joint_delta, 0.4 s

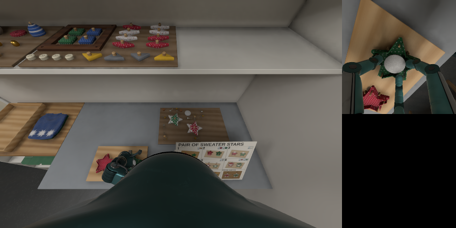R joints -70 -4 111 -37 -90 -116, 243 258 50, 0 0 -100, -100 -2 0, 52, tips 0 -51 152, 23 13 152, -23 13 152. Torso joints 748. Base. Camera 101 1 832, 56 0 -83, 1 -100 0

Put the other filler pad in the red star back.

R667462624561514328499t500501500i500499500m500499500 B500500500
